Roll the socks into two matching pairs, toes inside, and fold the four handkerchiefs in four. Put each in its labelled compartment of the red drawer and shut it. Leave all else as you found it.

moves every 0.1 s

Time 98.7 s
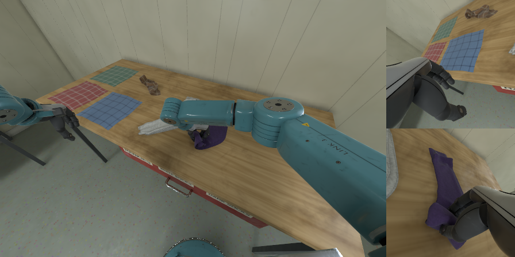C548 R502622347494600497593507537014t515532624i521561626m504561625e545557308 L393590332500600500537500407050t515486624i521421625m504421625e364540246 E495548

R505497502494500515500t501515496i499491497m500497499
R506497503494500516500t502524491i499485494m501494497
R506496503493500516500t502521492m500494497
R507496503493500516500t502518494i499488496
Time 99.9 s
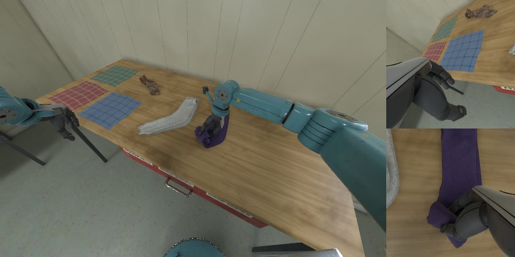C548 R508618349430566472561576524009t515535624i521559625m504559625e577563304 L393590332500600500537500407050t515486624i521421625m504421625e364540246 E495548

R507502503494500515500t500505499
R507502502495500514500t500505499i499497500
R505502502495500512500t500504499
R504503502496500510500
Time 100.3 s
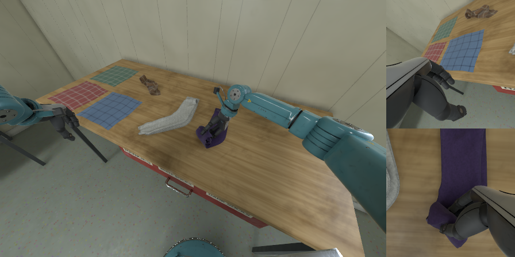C548 R510619350418547467544588518010t515534625i521559626m504559625e580567301 L393590332500600500537500407050t515486624i521421625m504421625e364540246 E495548

R502501501497500506500i500497499
hold
R500500500
Rt500504499
hold
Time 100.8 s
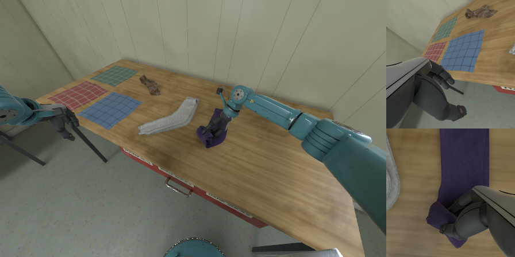C548 R511619350416542466539591515010t515534625i521559626m504559625e580568301 L393590332500600500537500407050t515486624i521421625m504421625e364540246 E495548

R501499500502500497500t500503499i500498499m500499500
R502499501503500494500t500501499i500500499m500501500
R502499501503500492500t500498499i500503499m500502500
R502499501503500491500t500499499i500502500
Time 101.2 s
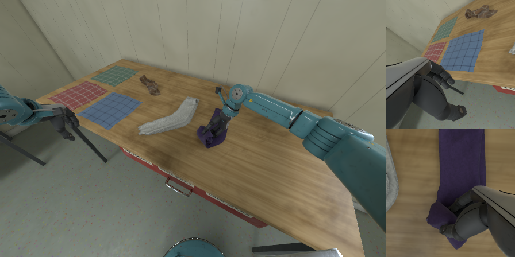C548 R512619351419549468546587518013t515533625i521560625m504561625e581566301 L393590332500600500537500407050t515486624i521421625m504421625e364540246 E495548

R502499501504500490500t501497500i500504500m500504500
R503499501505500489500t501497500i500503500
R504499501505500488500t501495500i500504500m500503500
R504498502505500488500t500497500i500502500m500502500
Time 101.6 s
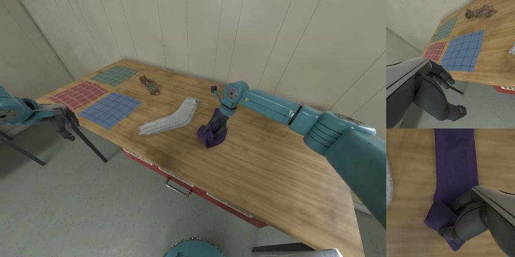C548 R513619351428564472559577524021t515529624i521565625m504564625e580563303 L393590332500600500537500407050t515486624i521421625m504421625e364540246 E495548

R504499502505500488500t500497500i500503500m500503500
R504499502505500488500
R505499502505500487500t500497500i500503500m500504500
R506499502505500487500m500502500
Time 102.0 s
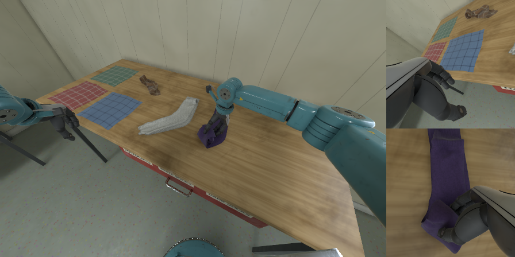C548 R516619353441577477572563529027t515526624i521568625m504568625e578559305 L393590332500600500537500407050t515486624i521421625m504421625e364540246 E495548

R507500502505500487500t500496500i500504500m500504500
R507500503505500487500t500498500i500502500m500502500
R506500503505500487500t500495500i500504500m500505500
R506500503505500487500t500498500i500502500m500502500
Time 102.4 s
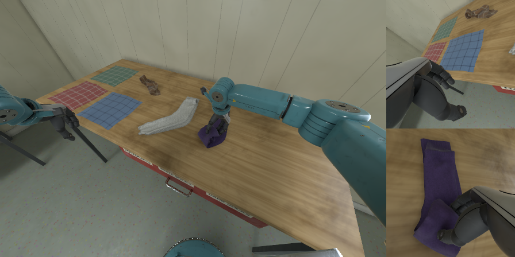C548 R519619354457589483582546533034t515522624i521571625m504572625e574557306 L393590332500600500537500407050t515486624i521421625m504421625e364540246 E495548

R506500503505500487500t500497500i500503500m500503500
R506500502505500487500t500498500
R505500502505500488500t500498500i500502500m500502500
R504501502505500489500t500498500
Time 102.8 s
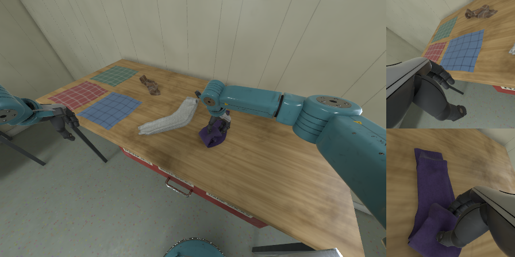C548 R522619355474596490589528536040t515519624i521574625m504575625e570555308 L393590332500600500537500407050t515486624i521421625m504421625e364540246 E495548

R504501501504500490500i500501500
R503501501504500490500i500501500m500501500
R503501501504500491500
R502501501503500493500
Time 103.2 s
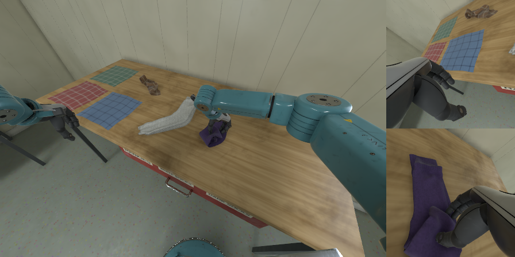C548 R524620356489599496592512537043t515518624i521576625m504576626e566555309 L393590332500600500537500407050t515486624i521421625m504421625e364540246 E495548

R502501501501500496500
hold
hold
hold
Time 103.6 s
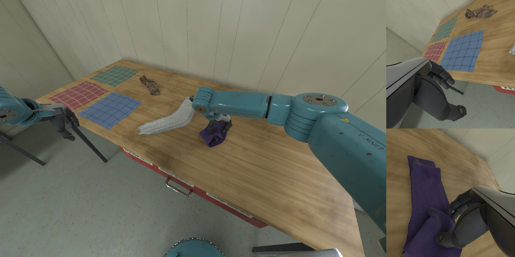C548 R525620356492600497593509537043t515518624i521576625m504576626e564555309 L393590332500600500537500407050t515486624i521421625m504421625e364540246 E495548

R500494500500500501500t501497500i500503500m500503500
R500487500499500503500m500502500
R500483500498500504500t500493500i500506500m500506500
R501482500498500505500t500498500i500502500m500502500
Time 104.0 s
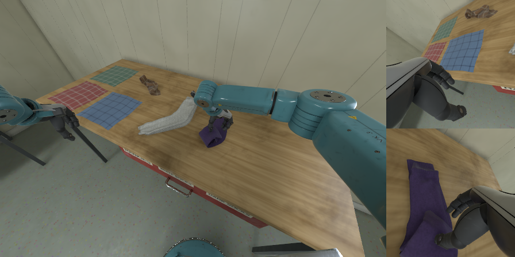C548 R525615356488599495592513537052t515513624i521580625m504580626e566552309 L393590332500600500537500407050t515486624i521421625m504421625e364540246 E495548

R501483501498500505500t500494500i500506500m500506500
R500485500498500504500m500505500
R500491500t500496500
hold
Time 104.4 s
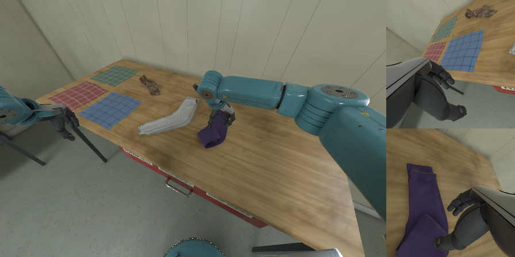C548 R525610356483598493591518536061t515509624i521585625m504585626e569549309 L393590332500600500537500407050t515486624i521421625m504421625e364540246 E495548

hold
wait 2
R496500497501499500500t500498500i500502500m500502500
R492500494501499499500t500497500i500503500
R490501493501499498500t500496500i500504500m500504500
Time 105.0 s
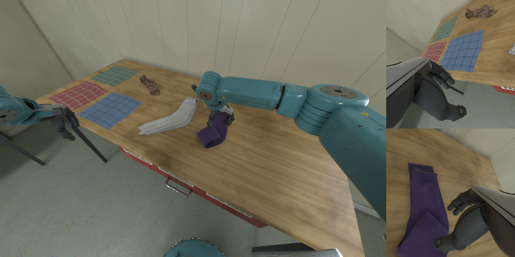C548 R523610355484598494591517537064t515507624i522586625m504587626e568549309 L393590332500600500537500407050t515486624i521421625m504421625e364540246 E495548

R489501493501498497500t500498500m500502500
R489501492501498497500t500495500i500505500m500505500e490496501
R489501493501498497500t500497500i500502500m500503500e491493501
R491501494501498497500t500493500i500506500m500506500e490493502
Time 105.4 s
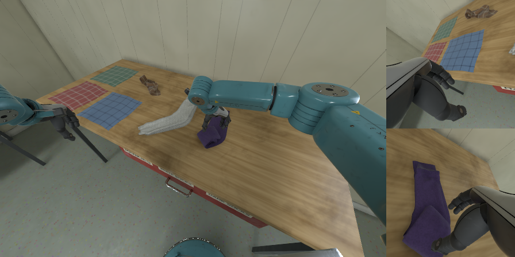C548 R519610352488599495591513540073t515503625i522591626m504591626e564549310 L393590332500600500537500407050t515486624i521421625m504421625e364540246 E495548

R492503495501498497500t500497500i500503500m501503500e490496502
R494505497502499497500t500495500i500506500m501505500e491499501
R495508497502500496500i500503500
R496511498501500496500t500495500i499504500m500505500
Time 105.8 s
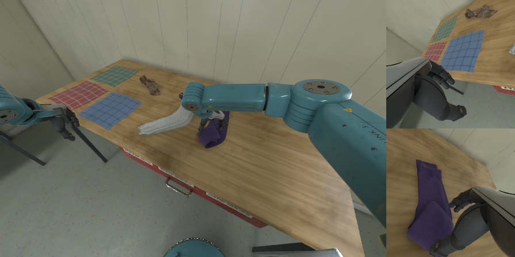C548 R516612350493600497591507542085t515497625i522597626m504596626e560548310 L393590332500600500537500407050t515486624i521421625m504421625e364540246 E495548

R497514499501500496500
R498514499502500497500t500497500i500503500m500503500
R498513499502500497500
R499512499
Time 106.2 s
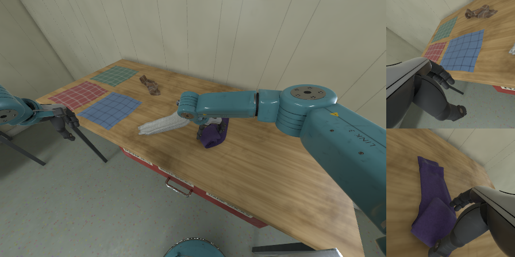C548 R515618350499600499591501542093t515493624i521601625m504600626e556551310 L393590332500600500537500407050t515486624i521421625m504421625e364540246 E495548

R500511500
R500510500501500499500
R500508499
R499505500
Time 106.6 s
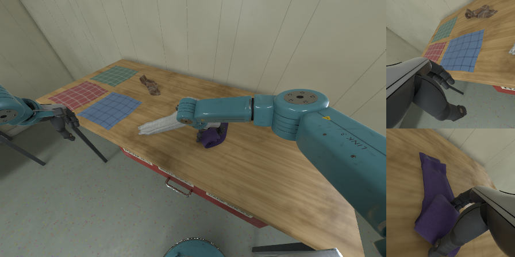C548 R515622350500600500591500542093t515493625i521601626m504600626e555553309 L393590332500600500537500407050t515486624i521421625m504421625e364540246 E495548

hold
R500500500
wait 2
Rt500503500i500496500m500497500
R499500500t500507502i500495501m500498500
R499500500499500501500t500501500i500499500m500499500
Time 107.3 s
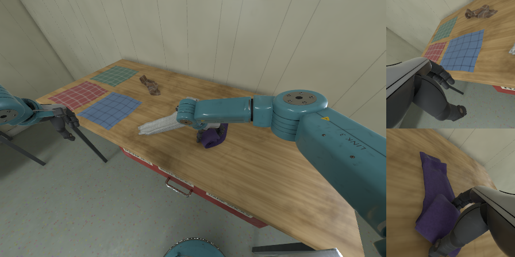C548 R515623350500600500591500542087t515496625i521597626m504599626e554553309 L393590332500600500537500407050t515486624i521421625m504421625e364540246 E495548

R499500499t500502499i500497499m500496499
R499500499i500498499m500496500
R499500499500500501500t500504500i500495500m500495500
R499500500t500504500i500495500m500495500
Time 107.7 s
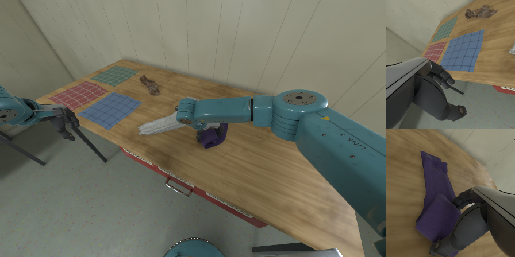C548 R515623350499600499591501542081t515498624i521594625m504594625e555553309 L393590332500600500537500407050t515486624i521421625m504421625e364540246 E495548

R499500500t500505500i500495500m500495500
R498500499499500501500i500496500m500495500
Rt500505500i500495500m500495500
R499500500i500495500m500495500
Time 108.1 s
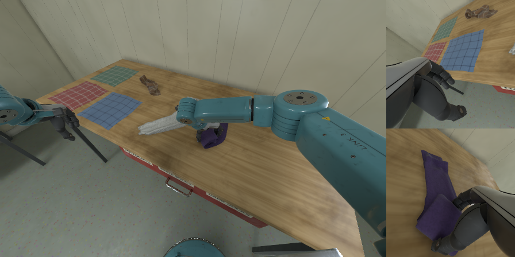C548 R514623349498600499591503542069t515504625i521588625m504588625e555553309 L393590332500600500537500407050t515486624i521421625m504421625e364540246 E495548

R499500500500500501500t500506500i500495500m500495500
R499500499t500504500i500495500m500495500
R499500499t500506500i500495500m500495500
Rt500504500i500495500m500495500
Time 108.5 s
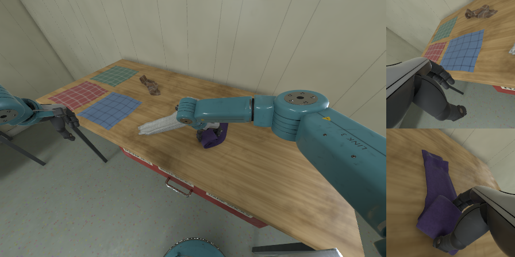C548 R514623349497600499591504542057t515510625i521582625m505582625e555553309 L393590332500600500537500407050t515486624i521421625m504421625e364540246 E495548

R498499500499500501500t500506500i500495500m500495500
Ri500495500m500495500
R499500499t500506500i500495500m500495500
R499500499500500501500t500504500i500495500m500495500
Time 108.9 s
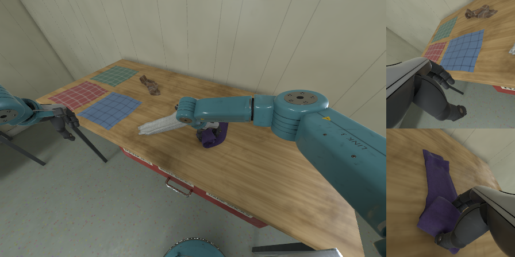C548 R513622349496600498591505542046t515515625i521576625m505576625e555553309 L393590332500600500537500407050t515486624i521421625m504421625e364540246 E495548

R499500499t500506500i500495500m500495500
Ri500495500m499495500
R499500499499500501500t500506500i500495500m499495500
Rt500505500i500495500m500495500
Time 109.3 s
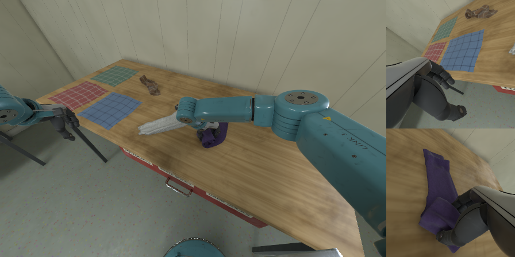C548 R513622349494600497591506542034t515521625i521570625m504570625e555553309 L393590332500600500537500407050t515486624i521421625m504421625e364540246 E495548

R499500500t500505500i500495500m500495500
R499500500t500505500
Rt500509498i500494499m500497499
Rt502523493i499485495m500492497
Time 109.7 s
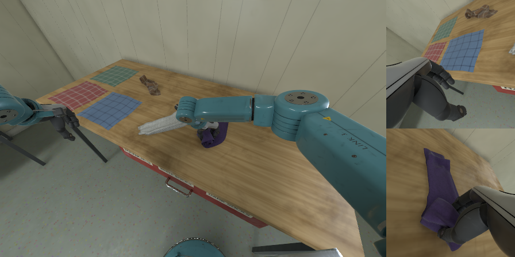C548 R512622349494600497591507542023t515527625i521565625m504565625e555553309 L393590332500600500537500407050t515486624i521421625m504421625e364540246 E495548

Rt503528489i499481493m501490496
Rt502517494i499489496m500493498
Rt501508498i500494499m500498500
Rt501504499i500497499
Rt501502500i500497500m500499501
Rt501502500
R502500501t500499500i500500501m500501500
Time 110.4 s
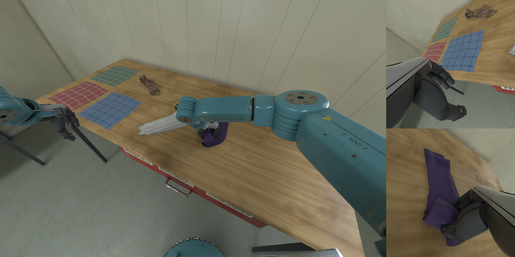C548 R512622349494600497591507542010t515535623i521559625m504560625e555553309 L393590332500600500537500407050t515486624i521421625m504421625e364540246 E495548

R504500502501500498500t500498501i500501500
R506499503502500497500t500491501i500509500m500508500
R506498503502500497500t500496501i500505500m500503501
R506498503502500496500t500492501i500509501m500507501
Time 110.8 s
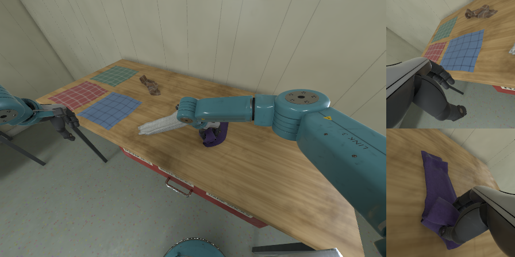C548 R514622350497600499591503542022t515528624i521566625m504566625e555553309 L393590332500600500537500407050t515486624i521421625m504421625e364540246 E495548

R506498502502500496500t500497500i500502500m500502500
R505497502502500496500t500493500i500506500m500507500
R505495502502500495500t501500500i500499500m500501500
R503495502502500495500t500495500i500505500m500505500
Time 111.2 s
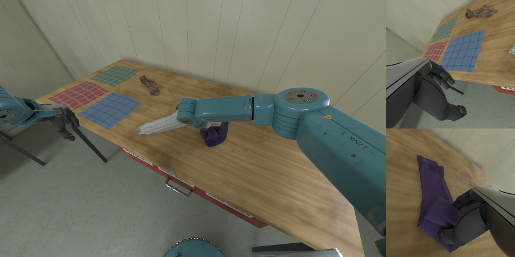C548 R517621351504600502591496542033t515523624i521571625m504571625e555552310 L393590332500600500537500407050t515486624i521421625m504421625e364540246 E495548

R501495501502500496500t500499500i500501500m500501500
R500496500502500495500t500493500i500507500m500507500
R499496499502500495500t500499500i500501500m500501500
R499496500502500495500t500494500i500506500m500506500
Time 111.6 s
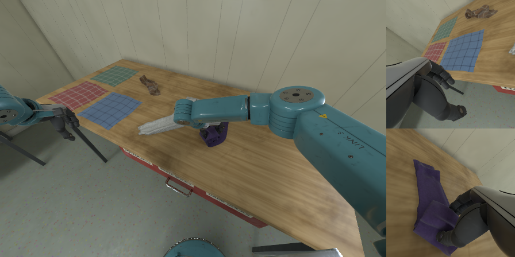C548 R517619351511599505590488542041t515519625i521575625m504575625e552551310 L393590332500600500537500407050t515486624i521421625m504421625e364540246 E495548

R499496500503500495500t500499500i500501500m500501500
R499496499503500495500t500494500i500506500m500506500
R498496499502500495500t500499500i500501500m500501500
R498497499502500495500t500494500i500506500m500506500
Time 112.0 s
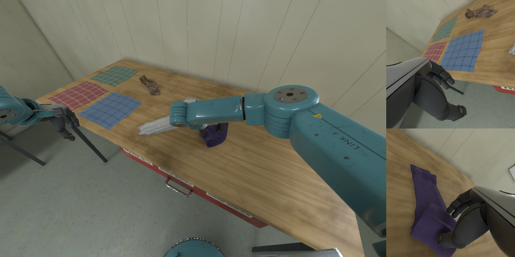C548 R517617351518598508589480541049t515515625i521579626m504579625e549551309 L393590332500600500537500407050t515486624i521421625m504421625e364540246 E495548

R498497499502500496500t500499500i500501500m500501500
R499497499502500496500t500494500i500506500m500506500e490495500
R499497499502500496500t500490500i500510500m500510500
R498497499502500496500t500485500i500515500m500515500e490494499
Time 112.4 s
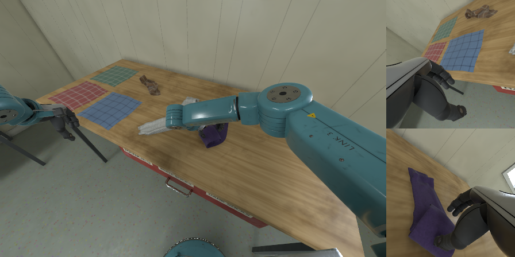C548 R517615351524596511587473540061t515509625i521585626m504586626e545549309 L393590332500600500537500407050t515486624i521421625m504421625e364540246 E495548

R498498499501500496500t500492500i500505500m500500499
R497498499501500497500t500498500i500500499m500501500
R498499499501500497500t500496500i500503500m500504500
R499499500501500498500t500492500i500509500m500511500
